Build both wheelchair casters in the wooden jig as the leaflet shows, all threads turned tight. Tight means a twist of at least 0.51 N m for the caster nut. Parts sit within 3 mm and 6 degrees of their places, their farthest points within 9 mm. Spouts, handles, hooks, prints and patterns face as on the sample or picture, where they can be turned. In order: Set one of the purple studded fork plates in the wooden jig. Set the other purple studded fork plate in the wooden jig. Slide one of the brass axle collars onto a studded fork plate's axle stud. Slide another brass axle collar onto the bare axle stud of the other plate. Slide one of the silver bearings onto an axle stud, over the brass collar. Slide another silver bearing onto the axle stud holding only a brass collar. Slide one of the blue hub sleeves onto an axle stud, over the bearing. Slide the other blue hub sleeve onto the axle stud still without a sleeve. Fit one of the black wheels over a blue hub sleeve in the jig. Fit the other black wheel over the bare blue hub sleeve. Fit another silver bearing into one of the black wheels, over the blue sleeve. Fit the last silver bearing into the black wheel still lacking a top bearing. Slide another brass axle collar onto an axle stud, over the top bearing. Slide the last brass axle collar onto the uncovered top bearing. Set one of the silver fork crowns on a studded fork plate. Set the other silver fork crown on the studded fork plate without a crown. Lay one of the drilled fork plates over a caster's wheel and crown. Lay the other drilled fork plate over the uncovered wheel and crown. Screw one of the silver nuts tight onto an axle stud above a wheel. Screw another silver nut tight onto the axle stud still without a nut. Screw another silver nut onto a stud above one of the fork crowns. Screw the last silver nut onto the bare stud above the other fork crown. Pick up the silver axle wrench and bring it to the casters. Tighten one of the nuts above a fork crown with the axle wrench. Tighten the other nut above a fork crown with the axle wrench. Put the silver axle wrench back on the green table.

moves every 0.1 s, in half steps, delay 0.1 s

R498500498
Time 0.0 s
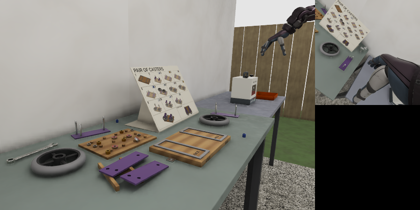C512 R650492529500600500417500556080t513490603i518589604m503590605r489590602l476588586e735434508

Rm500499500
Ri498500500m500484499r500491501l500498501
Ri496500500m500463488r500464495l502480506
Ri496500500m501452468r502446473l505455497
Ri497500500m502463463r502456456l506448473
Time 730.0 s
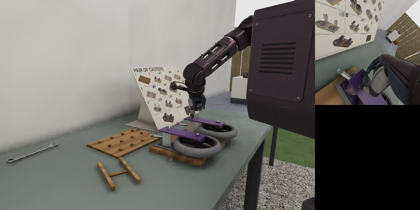C512 R541557461500600500533500594003t515527590i516548592m505537553r491536547l482535543e588474447

R500500498
Ri501494496
Rt500502499i500498498e494494497
R500498498t500499500i500501500
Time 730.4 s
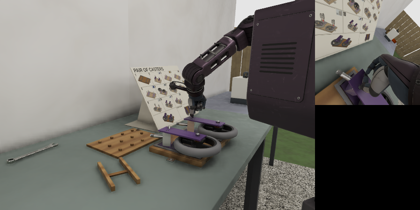C512 R541556461500600500535500594003t515526590i516547592m505537553r491536547l482535543e587474446

Rt500497500i500503500e493488495
R500498498500498500500t500494501i500505500
R498498498500464500500t500496500i499508500m500499503r500500502l500498502
R498498500500420500500t500499500m500500505r500499503l500499502
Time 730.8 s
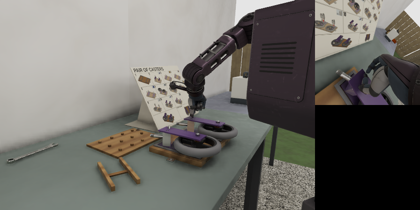C512 R540556461500600500532500595009t515522590i516551592m505537553r491536547l482535543e587472446

R498500498500392500500m500500505r500499506l501498505e590508522
R498500498500384500500m500500505r500499505l500499503e621542529
R498500498500386500500t500501500m500500504l501498503e625556523
R498498502500388502500m500500504l501499502e605540509
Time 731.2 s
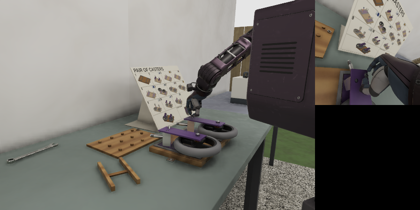C512 R540557461501600499459501591011t515523590i515556592m505537559r491534553l482533547e603475450

R496498500500396502500m500500502r500500502l501500501e580528501
R496498498500408502500l500500501e548514498
R498500498500426502500l500500501e524506498
R498498498500438502500l500500501e514504499
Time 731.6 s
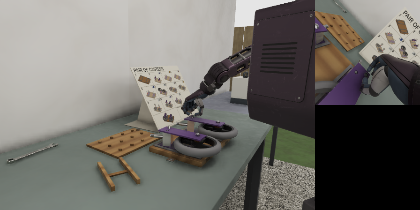C512 R540557461501600500410501543011t515523590i515556592m505537562r491534555l482532549e619481451

R498498498500444500500e510516501
R496498498500448500500
R498500498500450500500
R498500496500448500500
